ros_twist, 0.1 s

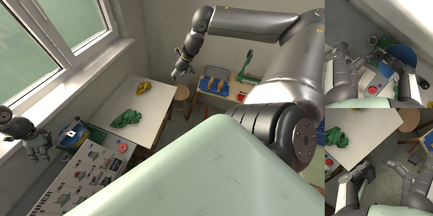R 500 -404 392, 25 0 -97, -1 -100 0, 37, tips 0 -28 145, 23 102 129, 0 26 146, -23 102 129. L 589 403 230, 12 27 -96, 91 -41 0, 21, tips 0 19 144, 23 -78 145, 0 -19 147, -23 -78 145. Base. Camera 115 -39 838, 46 -30 -84, -54 -84 0

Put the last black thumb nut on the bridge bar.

right_twist: {linear: {x: 0.000, y: 0.000, z: 0.000}, angular: {x: 0.00, y: 0.00, z: 0.00}}
right_gripper: {position: 0.037}
right_thumb: {thumb_x: 0.000, thumb_y: 0.000, thumb_z: 0.000}
right_index: {index_x: 0.000, index_y: 0.000, index_z: 0.000}
right_middle: {middle_x: 0.000, middle_y: 0.000, middle_z: 0.000}
right_ring: {ring_x: 0.000, ring_y: 0.000, ring_z: 0.000}
left_twist: {linear: {x: 0.004, y: 0.001, z: -0.021}, angular: {x: 0.00, y: 0.00, z: 0.00}}
left_gripper: {position: 0.006}
left_thumb: {thumb_x: 0.000, thumb_y: 0.017, thumb_z: 0.001}
left_index: {index_x: 0.000, index_y: 0.000, index_z: 0.000}
left_middle: {middle_x: 0.000, middle_y: 0.000, middle_z: 0.000}
left_ring: {ring_x: 0.000, ring_y: 0.000, ring_z: 0.000}
cmd_vel: {linear: {x: 0.000, y: 0.000}, angular: {z: 0.00}}
